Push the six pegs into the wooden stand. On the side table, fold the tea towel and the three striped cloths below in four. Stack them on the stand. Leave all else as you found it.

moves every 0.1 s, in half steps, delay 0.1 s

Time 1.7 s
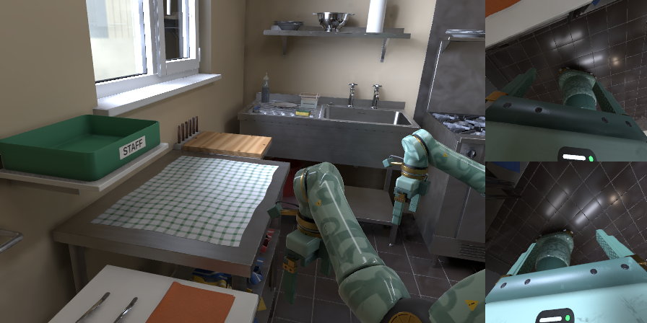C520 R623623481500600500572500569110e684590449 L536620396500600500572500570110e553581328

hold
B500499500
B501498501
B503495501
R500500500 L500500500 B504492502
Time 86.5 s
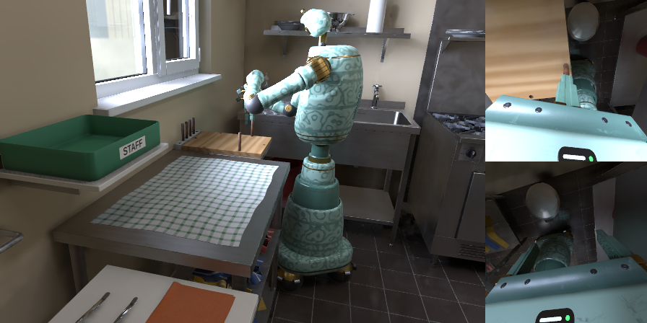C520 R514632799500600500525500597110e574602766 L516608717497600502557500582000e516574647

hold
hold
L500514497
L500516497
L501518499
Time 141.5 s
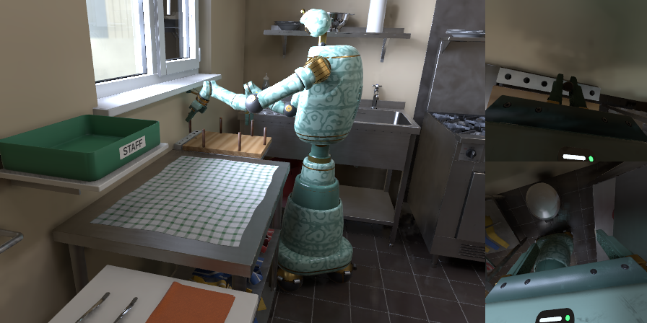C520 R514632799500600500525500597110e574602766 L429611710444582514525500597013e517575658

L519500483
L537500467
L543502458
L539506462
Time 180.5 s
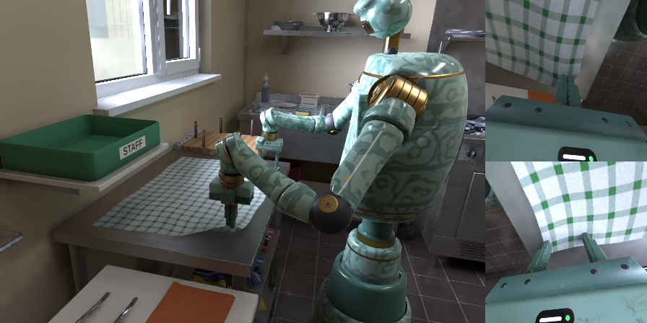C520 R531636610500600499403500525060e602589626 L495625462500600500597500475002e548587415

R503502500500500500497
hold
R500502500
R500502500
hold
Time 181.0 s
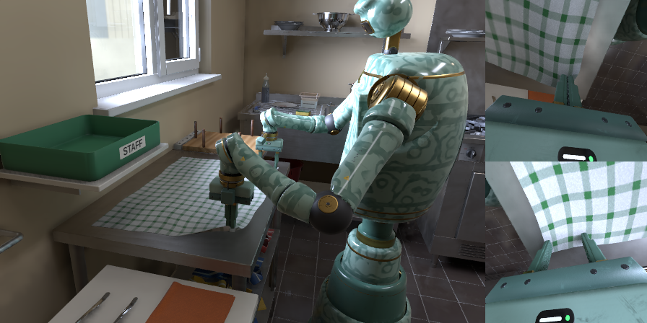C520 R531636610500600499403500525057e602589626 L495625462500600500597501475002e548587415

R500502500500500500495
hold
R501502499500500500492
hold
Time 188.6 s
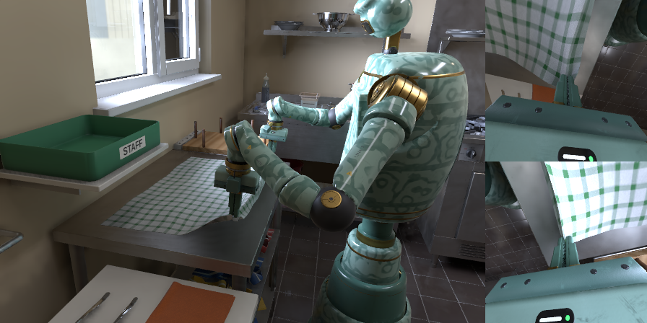C520 R534624611494600502403493524003e605584632 L497617463494600502597507475002e548582411

R509450503502500507500 L508458500502500507500
R509450503502500507500 L506456500502500507500
R509452503502500507500 L504454498502500507500e493478487
R509452503502500507500 L506452500502500507500
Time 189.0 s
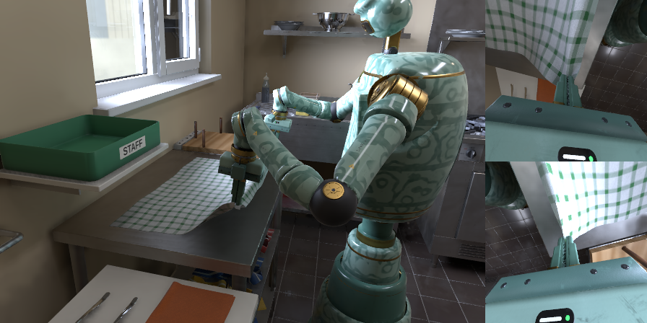C520 R536612612487599503404487524003e607578637 L499606463487599503596513475002e546577407

R507452501502500507500 L506450500502500507500
R507454501500500506500e503476514 L506452497503500506500
R507460501502500504500e499480510 L504456498502500504500
R506466500502500504500 L503460500502500504500
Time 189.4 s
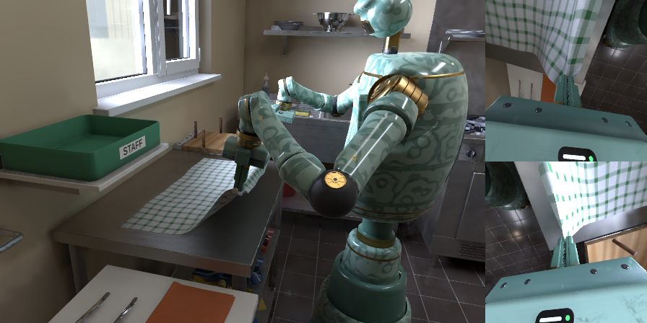C520 R537602612482598504405482524003e608572641 L500596462482598505595518476002e545571403

R504474498 L501470499502500504500
R503482500500500503500 L501478499
R503490500 L501488499
hold
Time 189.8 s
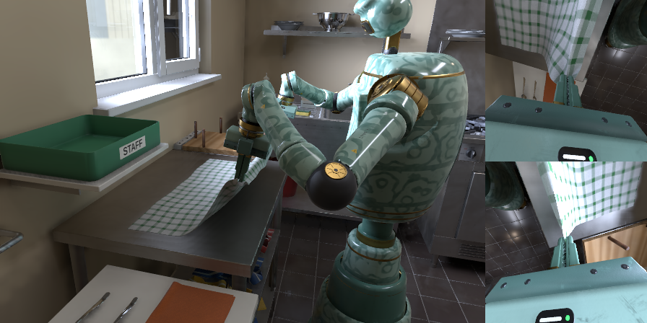C520 R538597612480598505405479524003e608569642 L500590462480598506595521476002e543566402

R500498500
L500498500499500501500
hold
hold
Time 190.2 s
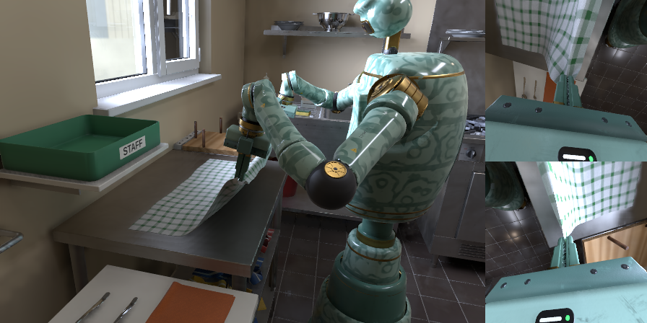C520 R538597612480598505405479524003e608569643 L500589462480598505595521476002e543565402

hold
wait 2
R510492498 L511492497501500501500
R518484495500500503500 L521484495500500503500
R525476494502500504500 L531474491500500503500
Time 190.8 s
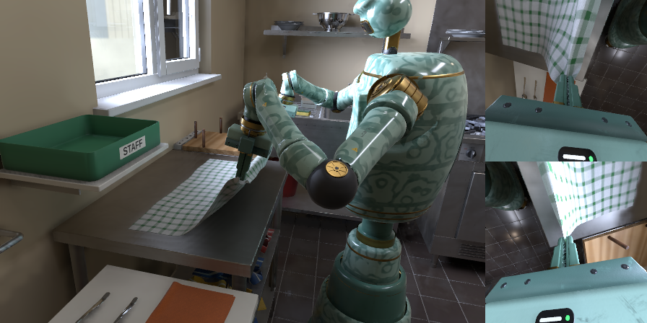C520 R539596612479598505405479524003e609568643 L501588462479598506595522476002e543565401

R531472494502500504500 L538468489502500504500e516474474
R534470494502500504500 L539466488502500504500e518474476
R535470492502500504500 L541468489500500503500
R531472494500500503500 L537470491500500503500
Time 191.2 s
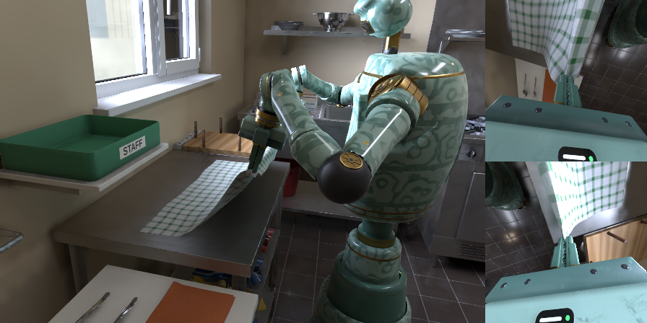C520 R545590610476597506406475524003e614562646 L508583460476597506594525476002e546559396

R525476494500500503500 L530474492502500504500
R521482495500500503500 L522478494
R514488497 L518484495
R507494498
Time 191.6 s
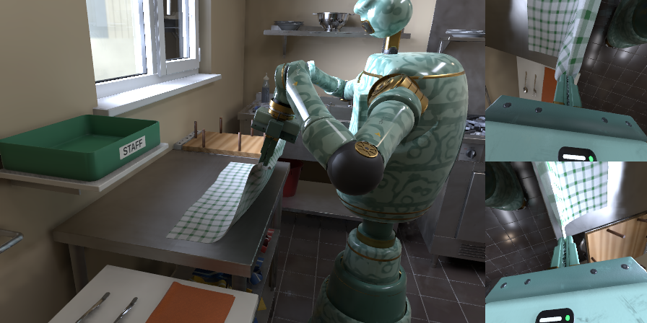C520 R551585609473596506407472524003e618556648 L515576458473596507593528476002e550553392

L504498498
hold
hold
hold
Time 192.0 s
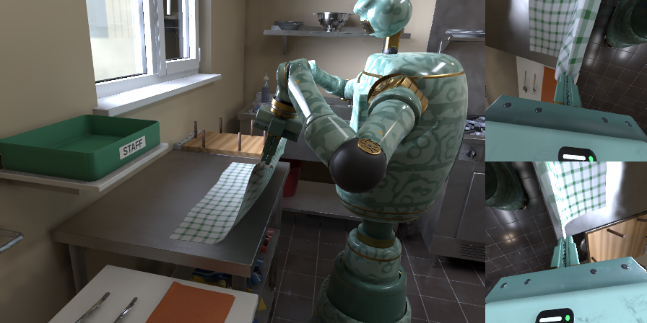C520 R551585608473596506407473524003e619555649 L516576458474596507593527476002e550552391

hold
hold
R496506499501500499500 L490506499
R489514497500500494500 L479516499499500499500
R479522496498500493500 L467524499498500496500
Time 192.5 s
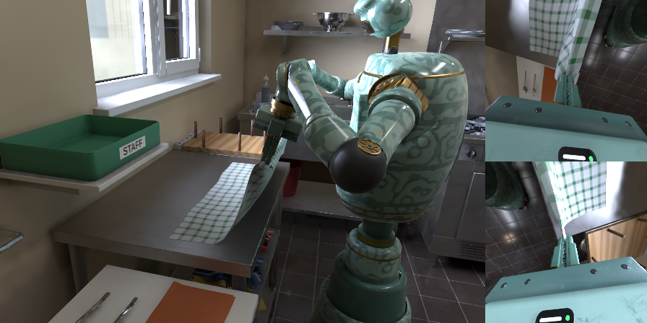C520 R551585608474596506407473524003e618556648 L515576458474596507593527476002e550552391

R473528496497500492500 L459530500497500494500
R473528499498500490500e464534485 L460534501497500494500
R475528501498500490500 L462534502498500496500
R472530501498500490500 L462534502500500494500e488536524
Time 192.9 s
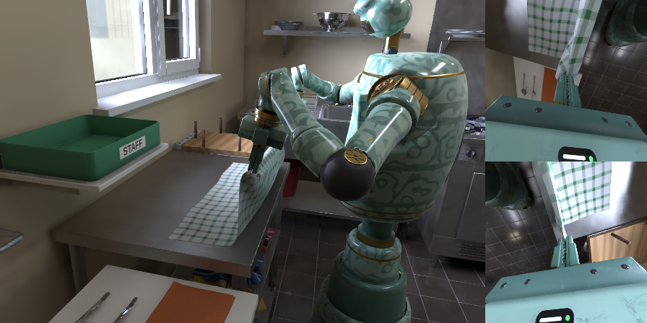C520 R546591608481598505405480524003e611562646 L507583458478597506594522475002e547558395

R470528502498500493500 L460534504498500493500e485538530
R470528505498500493500 L461536507497500494500
R470530505498500493500 L463536506497500494500
R469528506498500493500 L463536506498500496500
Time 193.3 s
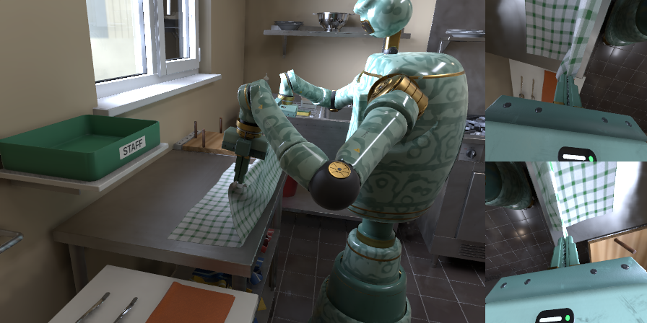C520 R539597609487599503404487524003e605567642 L499591459484599505595517475002e544566401

R469526506498500493500 L462536505498500496500
R470528505498500490500 L462536505498500496500
R469528506498500490500 L462536508497498494500
R469528506498500493500 L463536509497498494500e482514530
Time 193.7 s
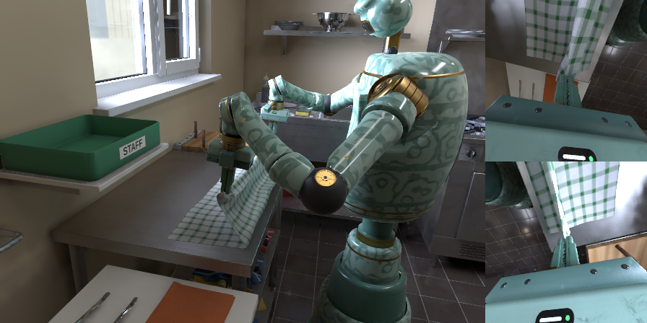C520 R533604610494600501403494524003e598571639 L490599461489599503596512475002e541572408

R472530506498500493500 L463536506498500496500
R472530506498500493500 L465536505498500496500
R472530506500500492500 L465538508498500496500
R472532506498500490500e468520470 L465538508498500496500
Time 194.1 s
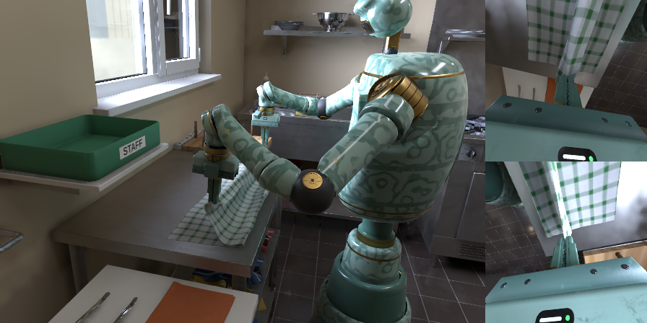C520 R527610611500600499403500524003e591575634 L483607462493600502597507475002e537575416

R470532508498500490500 L465538508498500496500
R472534506498500490500 L465538508498500496500
R472532506497500492500 L465538508498500496500
R473534508497500492500 L468538508498498496500
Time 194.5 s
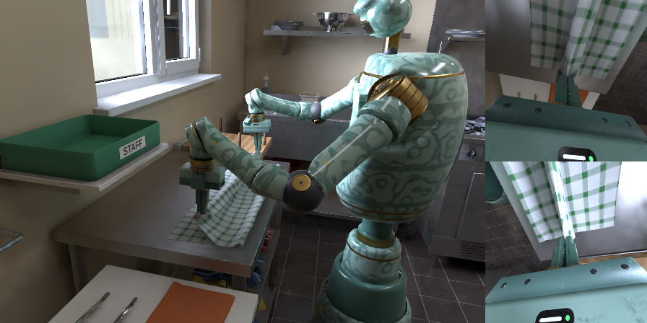C520 R519618613510600497403510524003e584578627 L475617464499600501597501475002e534579425

R475534506500500492500 L468538508498498496500
R476530505500500492500 L472534506497500497500
R479526505498500493500 L476530505499500499500
R483520503498500496500 L480524503499500499500
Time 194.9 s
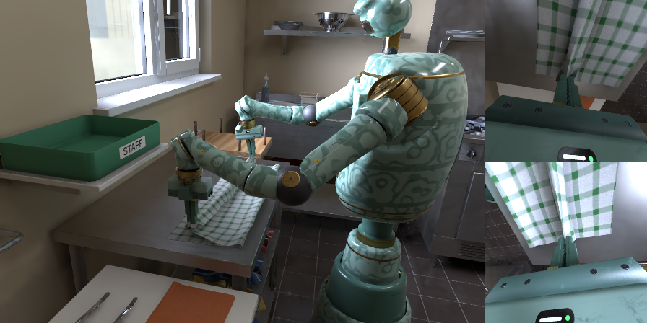C520 R514626614517598495405518524003e576579620 L468626466504600499597496475002e530580435

R489514503500500497500 L486516503
R496508502 L493508502500500500500
hold
hold
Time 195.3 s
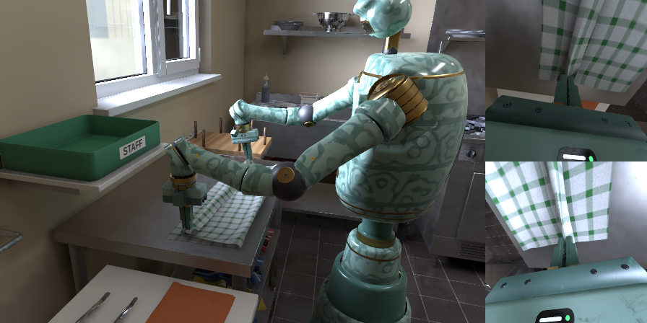C520 R511629615520598494405521524003e572579616 L465630467505600499597495475002e529580439

hold
hold
hold
R511492497501500501500 L510492498
R521482495 L521482495
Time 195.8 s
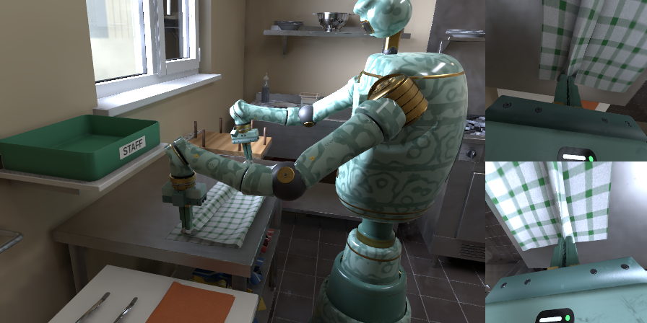C520 R511629615520598494405521524003e572579616 L465630467505600499597495475002e529580439

R532474492500500503500 L534474491
R539470491502500504500 L544470489500500500500
R542468491502500504500e539484546 L545468491
R542468491500500503500e535478544 L544468489
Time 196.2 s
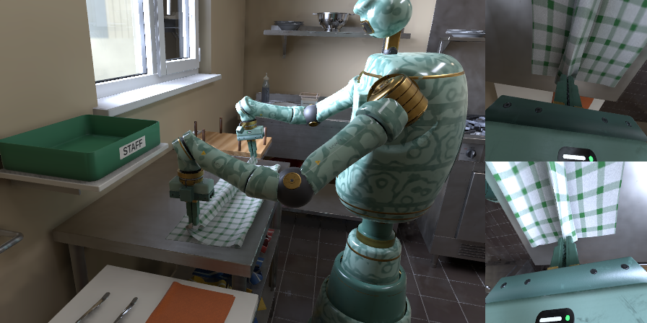C520 R517624613517598496405518524003e579579623 L471625465503600499597496475002e532581432

R541468492499500501500 L544466489501500499500e516494460
R539470491500500503500 L544466489
R537470491500500503500 L544466489500500500500
R535470492500500503500 L544464489
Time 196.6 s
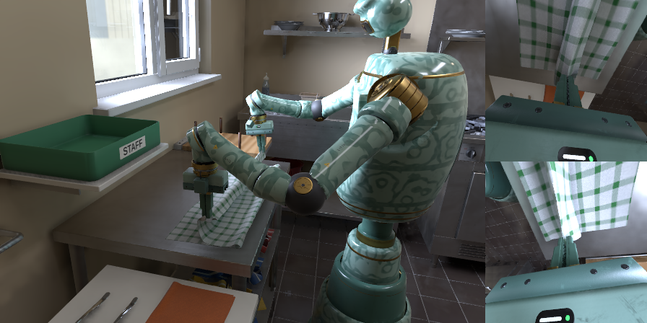C520 R525618611514599497404514524003e587575631 L480618463503600499597497475002e536580423

R532470492500500503500 L541462489500500500500
R531470494500500503500 L539462491501500501500
R530470492500500503500 L539462491501500501500
R530472492500500503500 L541462489500500503500
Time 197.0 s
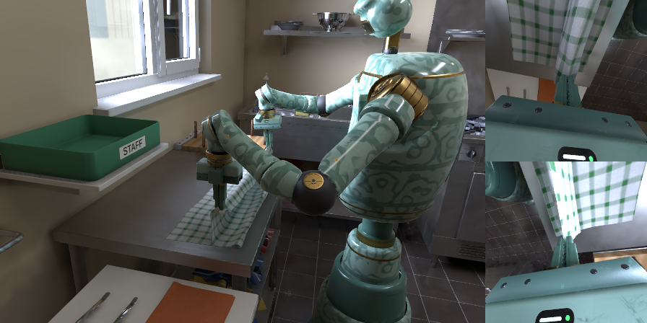C520 R532611609511599497404511524003e593571637 L489610461501600500597499475002e539574413

R528472494500500503500 L538460489502500504500e513476466
R524474495500500503500 L535464492
R510490498500500500500 L515486495
R496506502498500496500 L493508502
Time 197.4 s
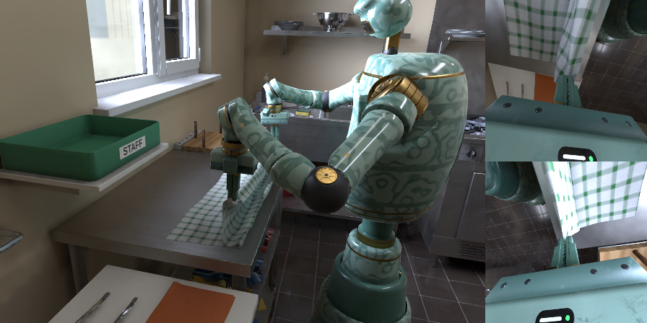C520 R538606608508600498403508524003e597567641 L497602459498600501597502475002e542569405

R482520505498500493500 L475526506
R473526508498500493500 L463534509499500499500
R472528506498500493500 L462536508499500499500
R472528506500500494500e474522475 L463536509499500499500
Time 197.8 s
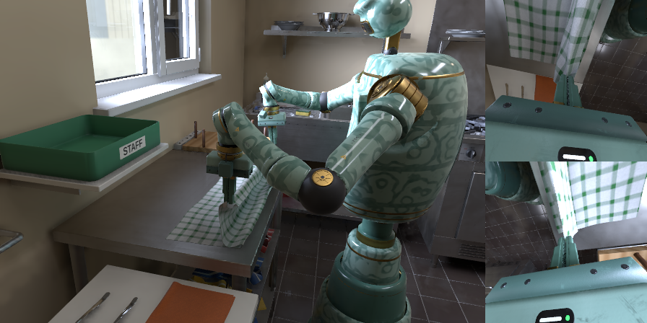C520 R535609609512599496404513524003e594568639 L493606460500600500597500475002e540572409

R472528506500500494500 L463538509499500499500
R470530508500500494500 L463538509499500499500
R468530508498500496500 L463538509499500499500e491530547
R468530508500500497500 L463538509500500497500e490528551
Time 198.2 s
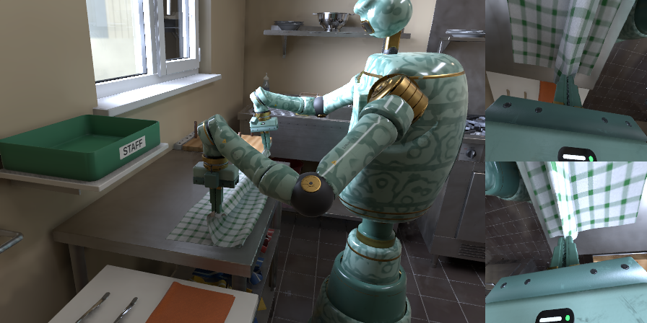C520 R529616610518598495405518524003e588572633 L485615462502600500597498475002e538578418

R468532508500500497500 L462538508500500497500
R468534508500500497500 L462536508499500499500
R466534509500500497500 L463536509499500499500
R466532509500500497500 L463536509499500499500
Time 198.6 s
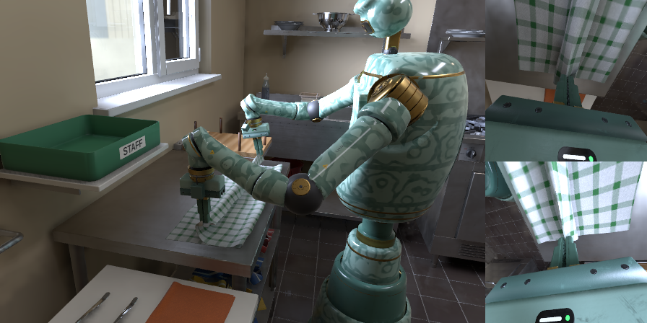C520 R521623612521598494405522524003e581576626 L477623464506600499597494475002e535582429

R470530508500500497500 L468534508499500499500
R475528506500500497500 L470528505
R479522505 L476520505497500500500
R483514503500500500500 L483514503
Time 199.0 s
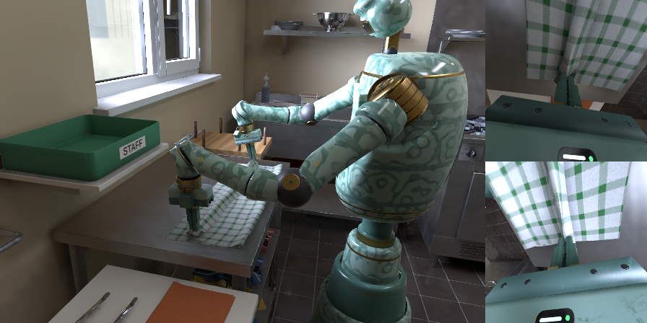C520 R515630614525597493406526524003e574578619 L470631466508600498596492475002e531582438

R492506503 L493508502500500500500
hold
L500498500
hold
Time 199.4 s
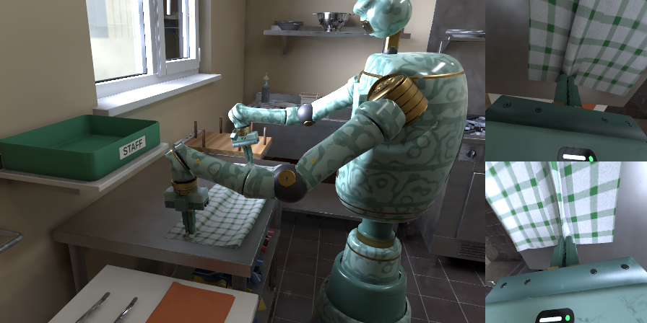C520 R512632614525597493406526523003e571578616 L467633466508600498596491475002e530581440

hold
R496500502500500500512 L494498500500500500513
R489500503500500500535 L489498503500500500537
R482498505 L483498503
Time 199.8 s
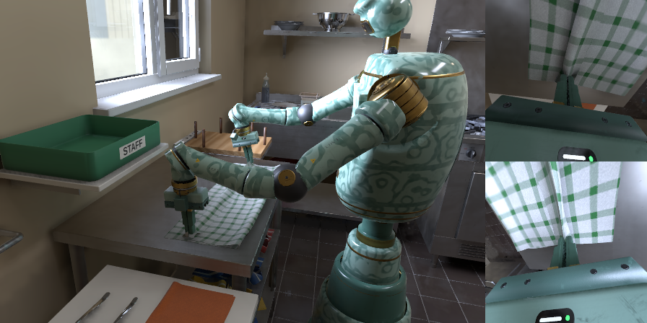C520 R512632614525597493406526524003e571578616 L467633466508600498596491475002e529581441

R479496505501500501517 L479498505500498500518
R479496505 L478494506
R478494506500500500504 L478492506500500500505
R478490506 L478490506
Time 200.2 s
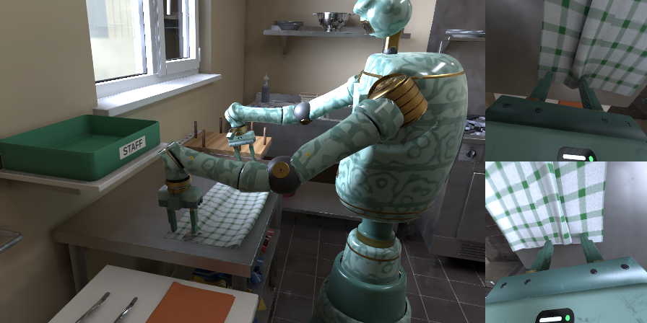C520 R508632616525597493406526524053e567575613 L463633467509600498597491475052e526577445

R479488505501500501504 L479488505500500503503
R483484503 L485484505
R489480503 L489480503
R493476502 L493478502
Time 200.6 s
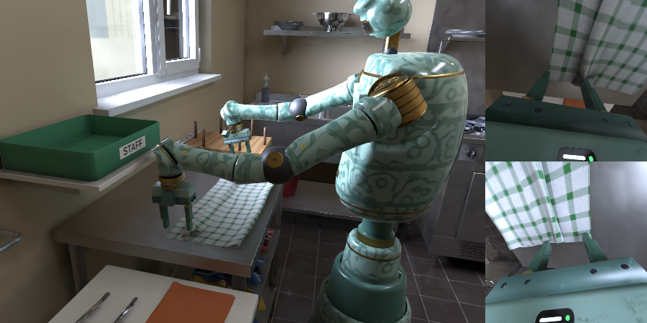C520 R503630617525597493406526524061e561571610 L458630469508600498597492475060e523573449

R496476502 L496476502
R496476502 L497474500
R499476501 L499474499
R500476500 L500478500
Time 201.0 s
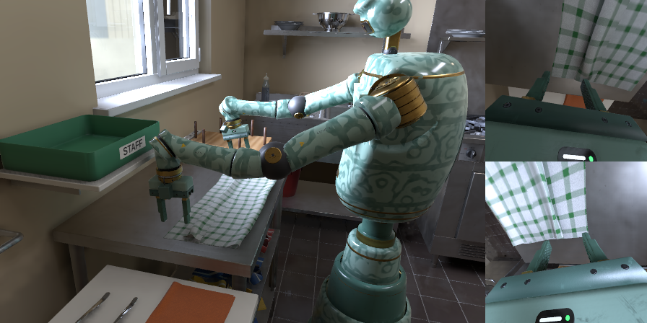C520 R502625617524597493406525524061e560568610 L457625469508600498597492475060e522571449

R500480500 L500480500
R501484499 L500484500
R501488499 L500488500
hold
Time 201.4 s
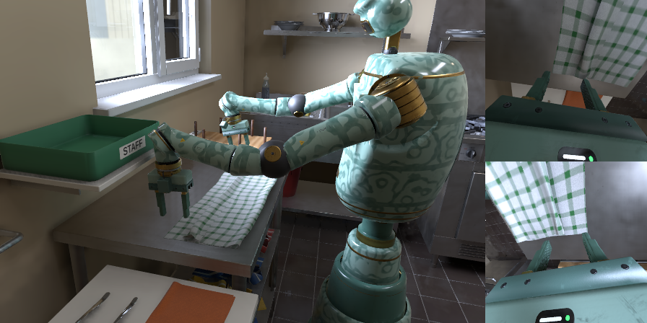C520 R502620617524597493406525524061e560567611 L456621469508600498597492475060e521570449

hold
hold
R506500494500500500496 L509498503500500500497
R511500488500500503490 L517500505500500500490
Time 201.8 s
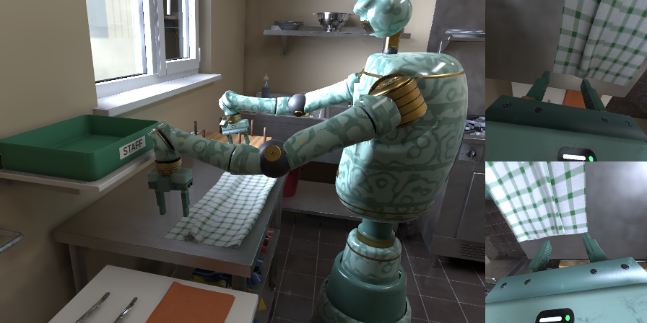C520 R502620617524597493406525524061e560567611 L456621469508600498597492475060e521569449

R517500483502500507500 L526502505501500501500
R519502480503500508493e533534518 L530502506500500503494
R521504478503500508500 L533504509500500503500
R519506477500500508493 L533506509501500501492
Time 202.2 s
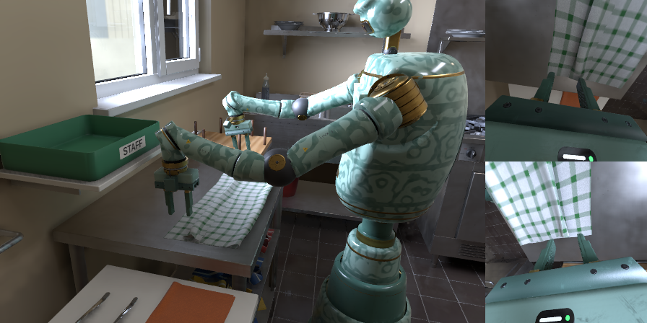C520 R505620614520598495405521524044e566572614 L461621470506600498597493475044e524575445

R521508478500500508500 L530508506501500501500
R521510478502500510491 L530510506500500503492
R521512481502500510500 L531512508500500503500
R519512483502500510491 L530514506502500504491
